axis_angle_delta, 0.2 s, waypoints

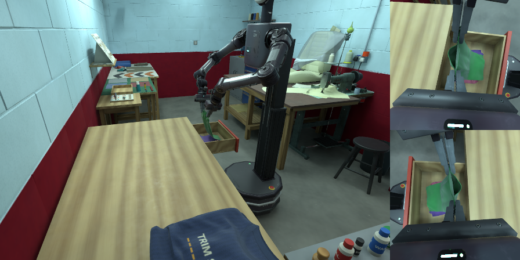R 463 -46 914, 11 48 -87, 99 6 16, 3. L 452 47 914, 22 -40 -89, -98 -13 -18, 3. Base. Camera 924 1395 1463, -24 -87 -42, -96 27 0

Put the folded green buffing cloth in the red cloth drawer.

right position: 1.4 0.0 -1.2; rotation: -0.78 -0.49 0.39 0.1; gripper: 0.0
left position: 1.4 0.1 -1.3; rotation: 0.29 0.06 0.95 0.1; gripper: 0.0
base: 0.0 0.0 0.0
